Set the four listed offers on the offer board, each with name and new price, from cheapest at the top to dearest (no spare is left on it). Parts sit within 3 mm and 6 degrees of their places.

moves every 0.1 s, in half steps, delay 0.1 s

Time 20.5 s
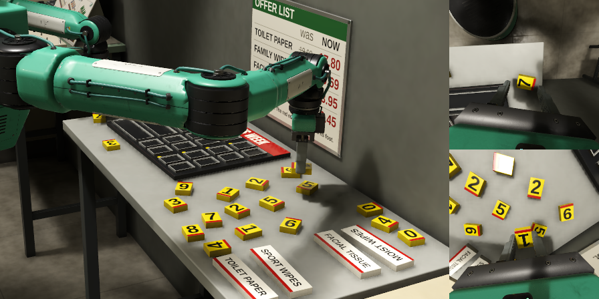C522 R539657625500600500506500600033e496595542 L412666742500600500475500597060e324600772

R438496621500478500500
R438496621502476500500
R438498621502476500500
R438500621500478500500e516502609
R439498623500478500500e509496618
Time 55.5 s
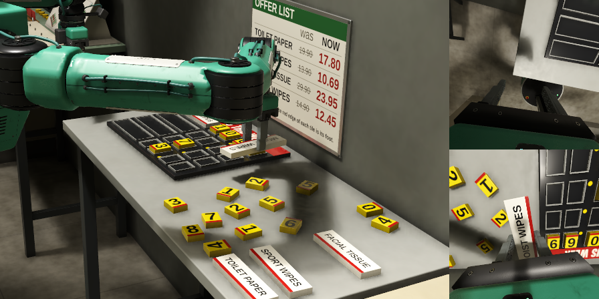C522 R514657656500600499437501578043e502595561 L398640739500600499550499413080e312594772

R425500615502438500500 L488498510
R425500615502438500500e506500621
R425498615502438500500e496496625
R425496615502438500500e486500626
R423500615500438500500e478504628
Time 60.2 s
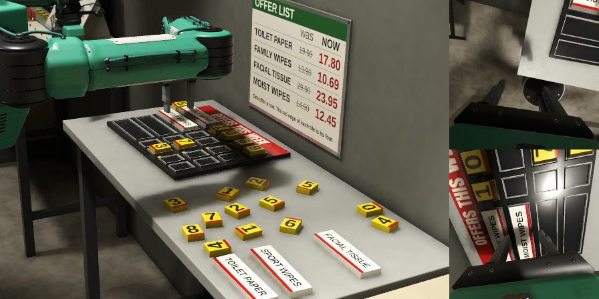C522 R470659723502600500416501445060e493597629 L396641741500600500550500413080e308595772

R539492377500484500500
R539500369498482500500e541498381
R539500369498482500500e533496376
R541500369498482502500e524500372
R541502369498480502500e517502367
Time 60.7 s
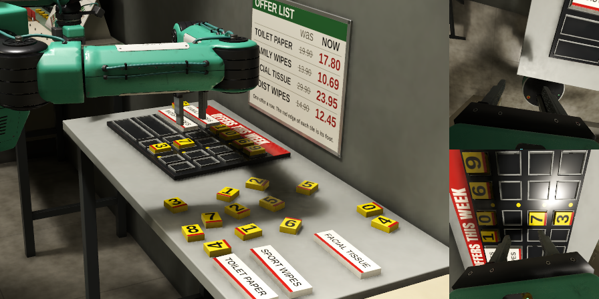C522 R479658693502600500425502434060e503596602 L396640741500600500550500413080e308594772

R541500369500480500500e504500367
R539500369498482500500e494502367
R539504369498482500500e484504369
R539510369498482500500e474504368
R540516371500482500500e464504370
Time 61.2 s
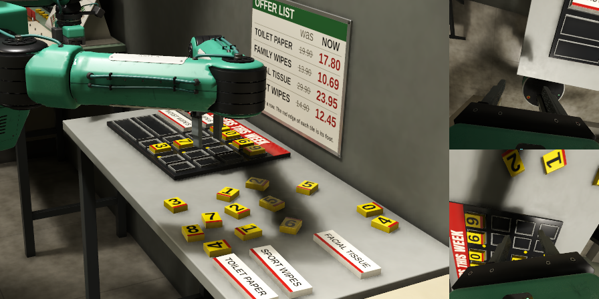C522 R491658657501600500438501422060e503596564 L396640741500600500550500413080e308594772

R538524375500482500500
R533528390498484500500
R526526410498488500500
R518518440500492500500
R510510464500496498500
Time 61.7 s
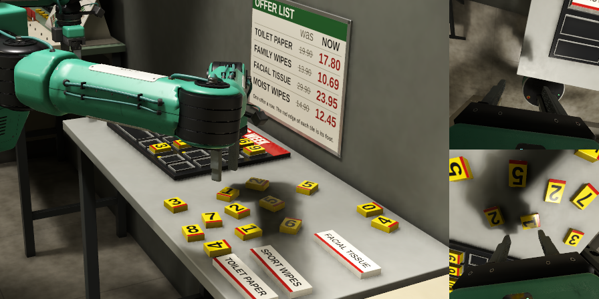C522 R501666623500600501452500413060e489598530 L396640741500600500550500413080e308594772

R503502483498498498500
hold
R498498500500500500500
hold
R498500500
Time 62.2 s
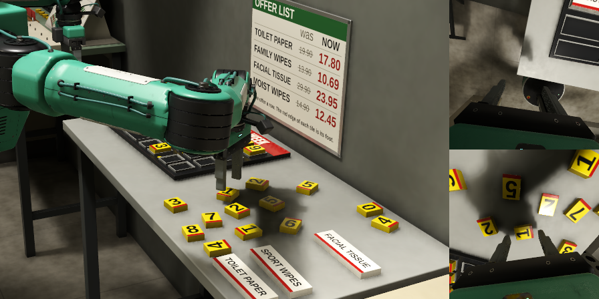C522 R502667620500600500453500412060e488598529 L396640741500600500550500413080e308594772

R498512500
R498524500
R498526500
R498522500
R498512500
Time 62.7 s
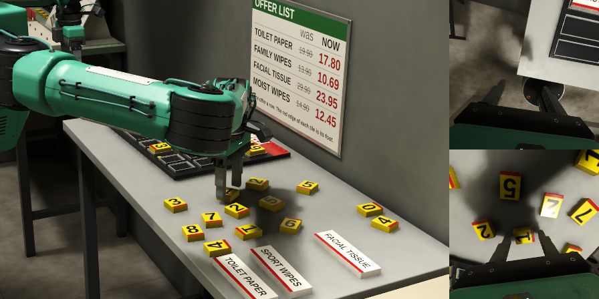C522 R502672620500600500453500412060e489598529 L396640741500600500550500413080e308594772

R498504498500500500474
R498500498
hold
hold
R498496500
R498484498
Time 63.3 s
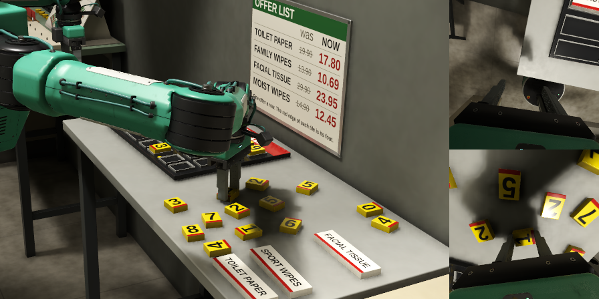C522 R502673621500600500453500412043e489599530 L396640741500600500550500413080e308594772

R496466501
R494450511500504500500
R491442528500506500500
R486444555500510500500e531486549
R480454581500514500500 L498500500
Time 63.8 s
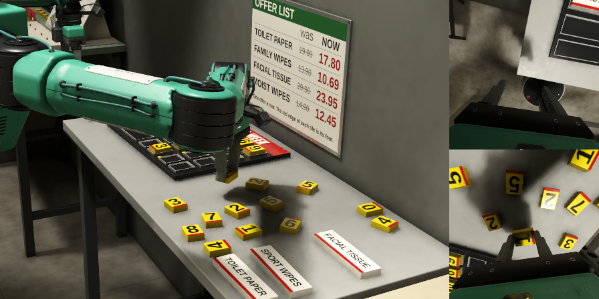C522 R501662625500600500450500414043e490598531 L396640741500600500550500413080e308594772

R472472607500520500500
R467488624500524500500
R467496630500524500500e543496637
R467498630500524500500e531496639
R467500630502524500500e519502639
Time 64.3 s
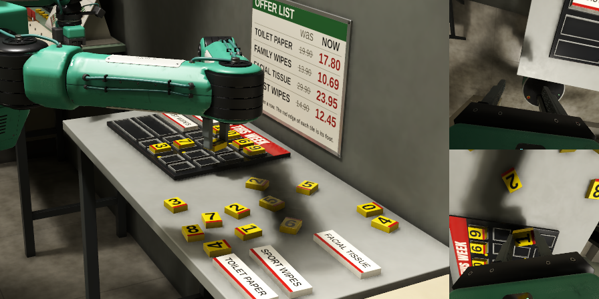C522 R494657657500600499433500426043e502596561 L396640741500600500550500413080e308594772

R467504630502524500500e508504637
R467510630502524500500e498506636
R468516626502524500500e487514632
R473520609502520500500e482512615
R479518589502516500500e480512591
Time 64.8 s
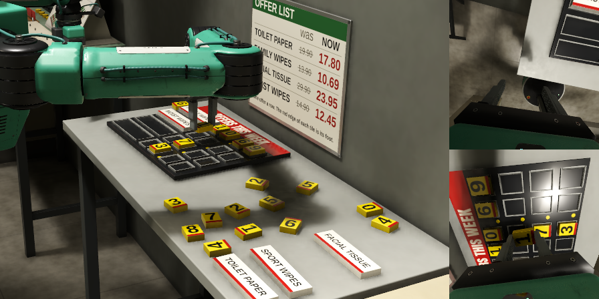C522 R484661696500600499417499444043e502597604 L396640741500600500550500413080e308594772

R486512559502512500500
R492506534502508500500
R498504513
R500500502
hold
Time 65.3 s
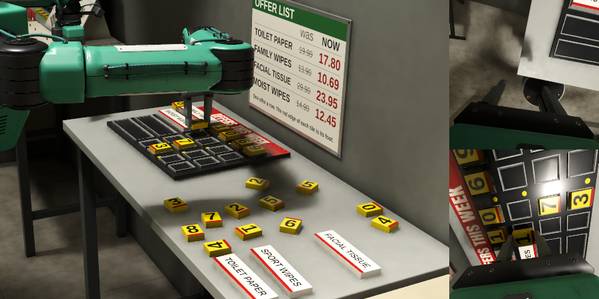C522 R482663706500600500413500450043e500599614 L396640741500600500550500413080e308594772

hold
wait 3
R499510496500500498500
R501522496
R499524496498502498500
R499518496
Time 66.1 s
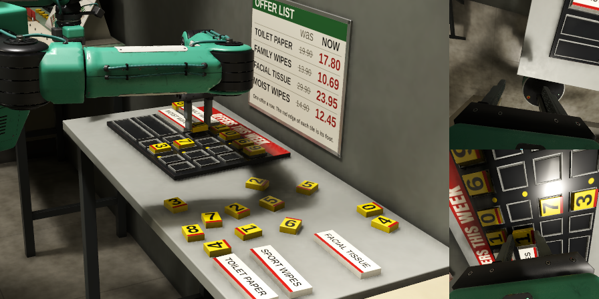C522 R482666705501600500414501450043e500600614 L396640741500600500550500413080e308594772

R500512498
R500506498
R500504498
R500502498500500500510
R500500498500500500509
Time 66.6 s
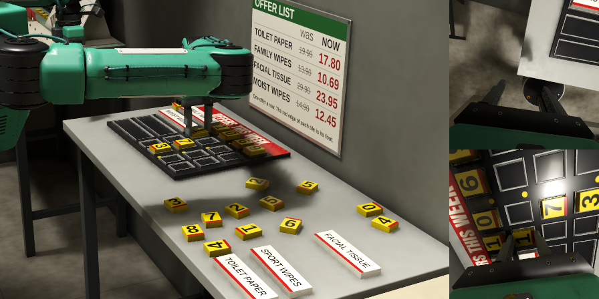C522 R482669705501600499413501451043e499602614 L396640741500600500550500413080e308594772

hold
hold
R500494498
R498482498
R499468496
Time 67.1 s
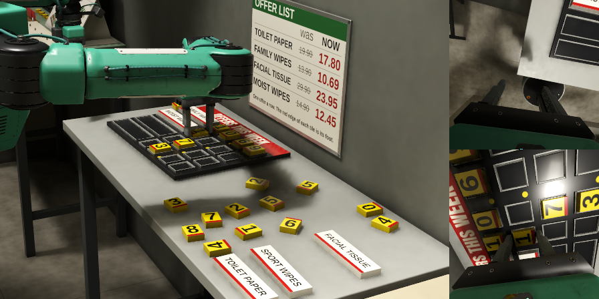C522 R482668705501600499413500451052e499601614 L396640741500600500550500413080e308594772

R506458487502496500500
R511456474502494500500e508474478
R522464453500488500500
R534474431500482500500
R545486411500478500500
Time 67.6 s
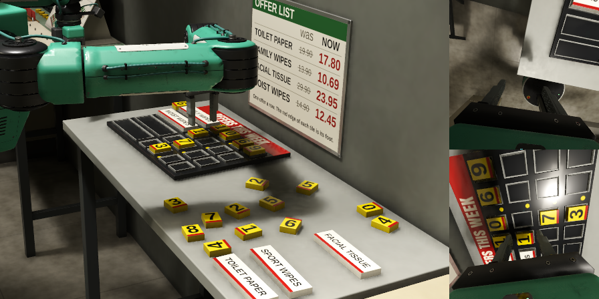C522 R487658695502600500418501443052e502596603 L396640741500600500550500413080e308594772

R552494395500476500500
R555498390500474500500e509498391
R555500390500472500500e503496392
R553504391498472500500e495500395
R553508391498474500500e489504396
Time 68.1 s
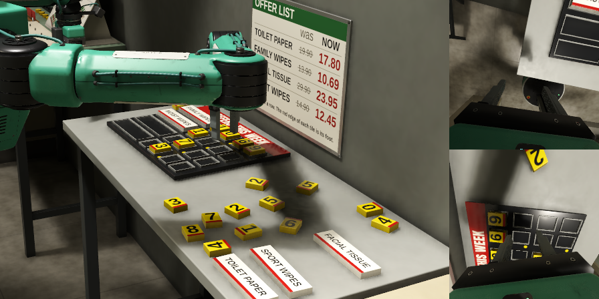C522 R502658666501600500435501424052e504596572 L396640741500600500550500413080e308594772

R556516392500474500500e482506402
R554524395500474500500e479506408
R546526406500476500500
R537524424500480500500
R525518449498488500500
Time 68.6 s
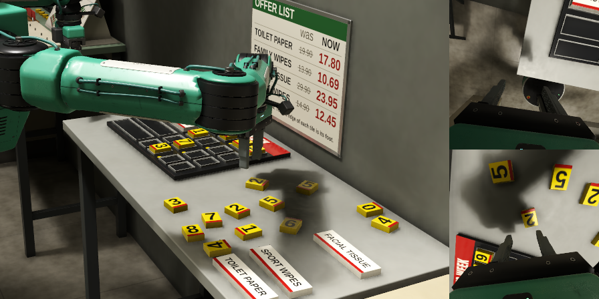C522 R515664641500600501453501412052e499597551 L396640741500600500550500413080e308594772

R515510469498494500500
R506502487
R499498496
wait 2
R498498500
hold
R496498501
R494498503
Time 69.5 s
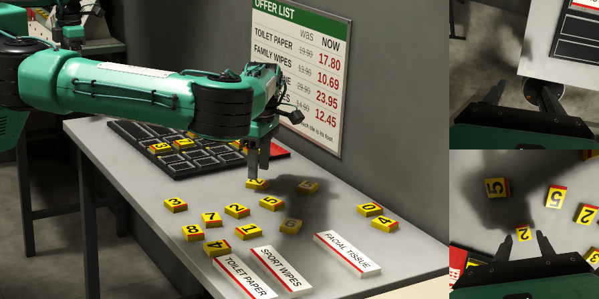C522 R518666635500600500457500410052e497598545 L396640741500600500550500413080e308594772

hold
R498498500
hold
hold
R498512500500498500500
R498526500500496500500
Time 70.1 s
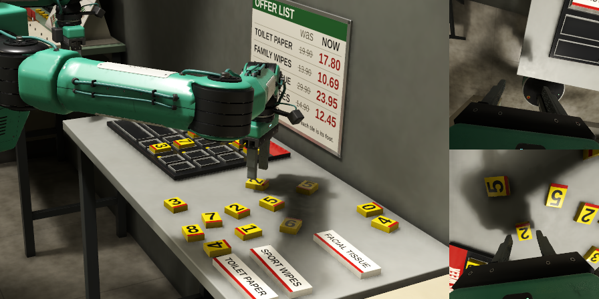C522 R518667635500600500457500410052e497598545 L396640741500600500550500413080e308594772

R498528500
R498522500
R498512500
R498504500502500500472
hold
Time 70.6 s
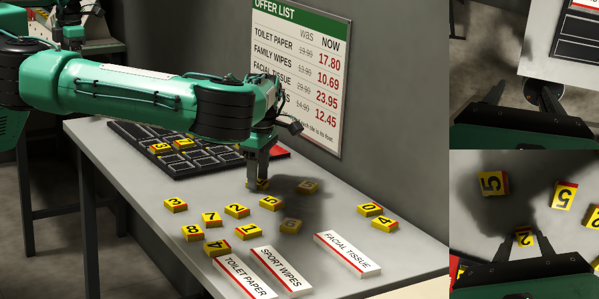C522 R518673636500600500459500409051e497600546 L396640741500600500550500413080e308594772

hold
hold
R498494498
R498482498
R498466500
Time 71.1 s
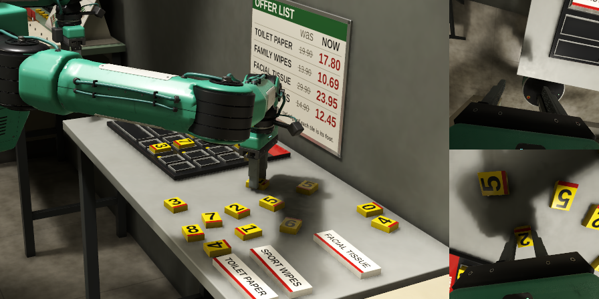C522 R518673635500600500459500409033e497600546 L396640741500600500550500413080e308594772

R494450509500508500500
R487442519500520500500e507484517
R478446536498540500500e514482534
R470452556498560500500e517484552
R461470574500578500500e522492567
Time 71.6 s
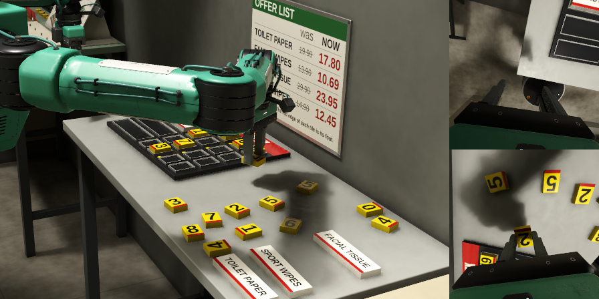C522 R514658644500600500433500425033e499596551 L396640741500600500550500413080e308594772

R454488585500592500500e522500579
R451498588500596502500e520502586
R451498588500598502500e516502589
R451500590500598502500e511500596
R451504590500598502500
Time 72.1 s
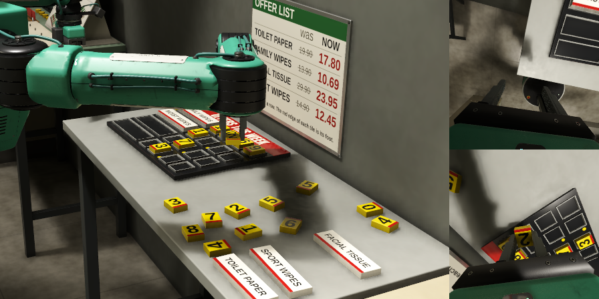C522 R503657666500600500400500498033e504595570 L396640741500600500550500413080e308594772

R451510590500598500500
R452516586500596500500
R459520575500586500500e493512585
R466518561502570500500e492508567
R477512541502548500500e492504548
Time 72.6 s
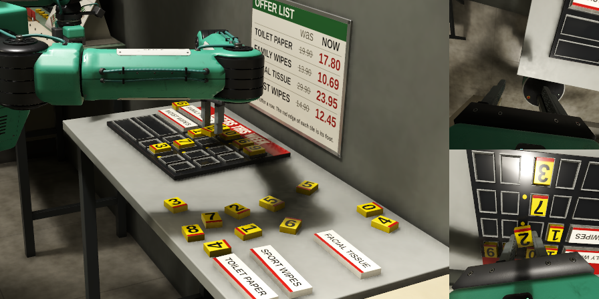C522 R490662691500600499439501579033e503598599 L396640741500600500550500413080e308594772

R486506523502528502500e495508527
R494500509502512502500
R498500500500504500500
hold
hold
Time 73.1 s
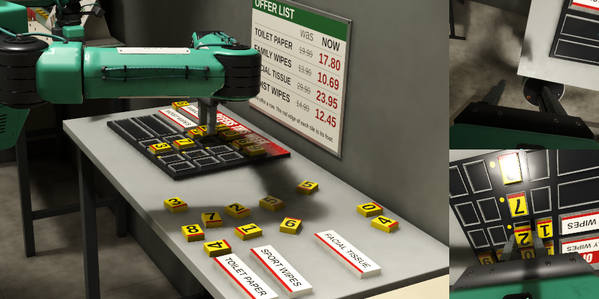C522 R488663694500600500450500586033e503599602 L396640741500600500550500413080e308594772

hold
hold
R499498496
hold
R499498496
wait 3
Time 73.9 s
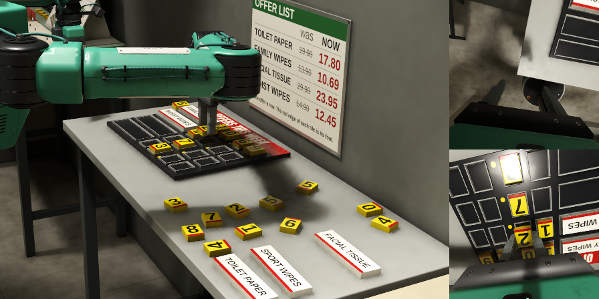C522 R488663694500600500450500586033e503598602 L396640741500600500550500413080e308594772

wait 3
R500510498
R500522498498500498500
R500524500
R500520500
R498514498
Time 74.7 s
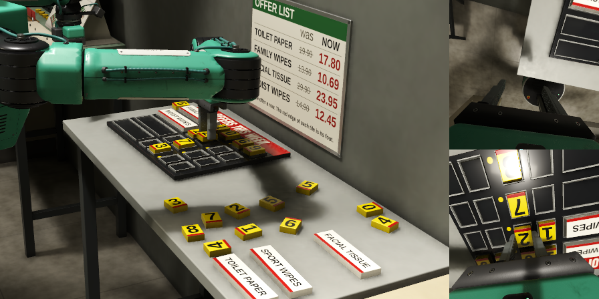C522 R489667694501600499450502586033e502600603 L396640741500600500550500413080e308594772

R498508498
R500504498
R500502498500500500510
R498500498500500500509
hold
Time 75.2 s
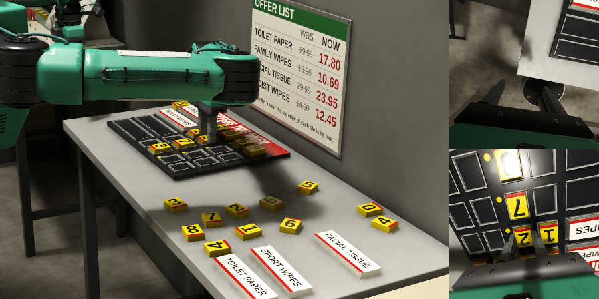C522 R488670694501600499450502586043e502602603 L396640741500600500550500413080e308594772

R500498498
R500496498
R500482498
R499466496
R499458484
R500458467500500500508e506478475
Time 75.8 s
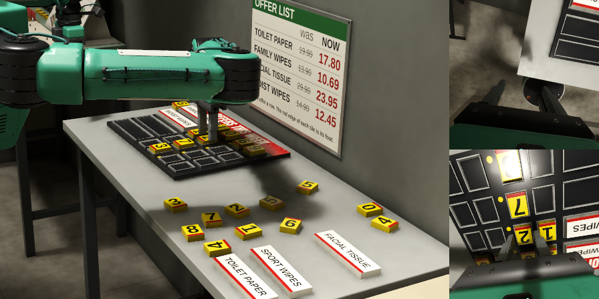C522 R488665694501600499450501586042e503599601 L396640741500600500550500413080e308594772

R504462442500502500500e509478448
R505472414e509488425
R506484387500504500500e506496397
R509494370500504500500e500498376
R510500362500504500500e490500368
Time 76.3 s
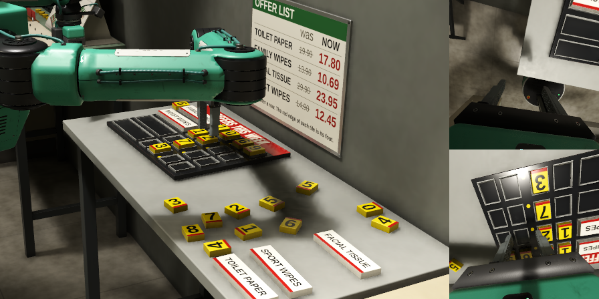C522 R490658671501600499452501588050e504596576 L396640741500600500550500413080e308594772

R507500360500504500500e477502364
R508500362498504500500e467502364
R508500362498504500500e457502365
R508500362498504500500e441502364
R509500360500504500500
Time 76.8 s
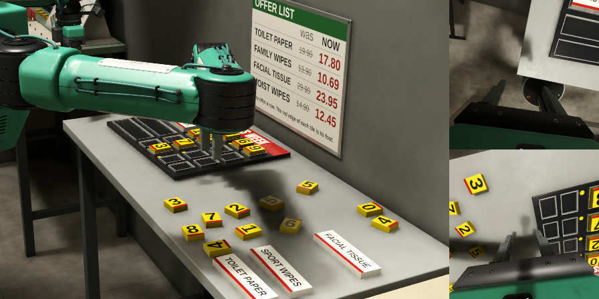C522 R492658637501600500455501589050e497596544 L396640741500600500550500413080e308594772

R509500360500504500500
R508500362498504502500
R508502362498504500500
R508508364500504500500e390502400
R506516365500504500500e387504413
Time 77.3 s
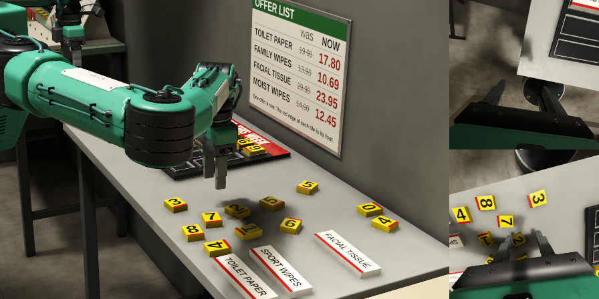C522 R495658599501600500458500591050e471596509 L396640741500600500550500413080e308594772

R507522369498504500500e392500430
R507526383498504500500e410496449
R505526406e428498464
R502518435
R501510461500502498500
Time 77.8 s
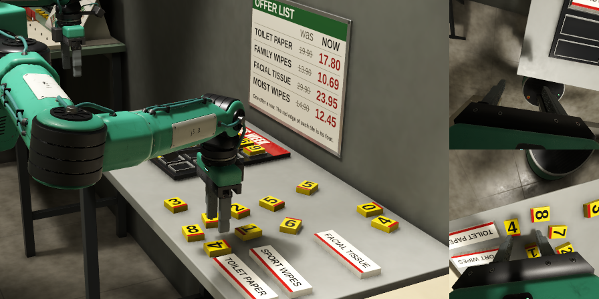C522 R497665565500600500461499592050e442596491 L396640741500600500550500413080e308594772

R501504482
hold
hold
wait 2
R496498501
R496498503
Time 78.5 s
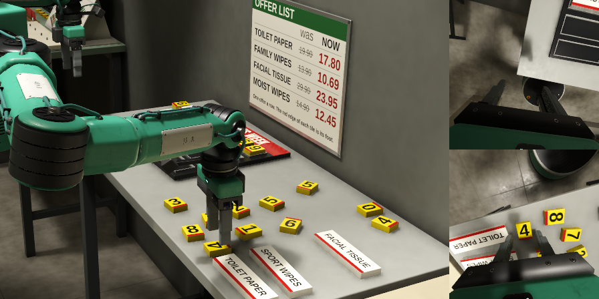C522 R497667560500600500462500592050e438595489 L396640741500600500550500413080e308594772

R496498503
hold
hold
R498512498
R496526499
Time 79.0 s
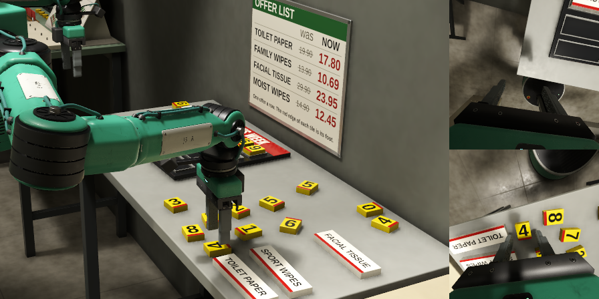C522 R497667561500600500462500592050e438595489 L396640741500600500550500413080e308594772

R496526501
R498520500
R498512498
R498504500500500500474
R498500500
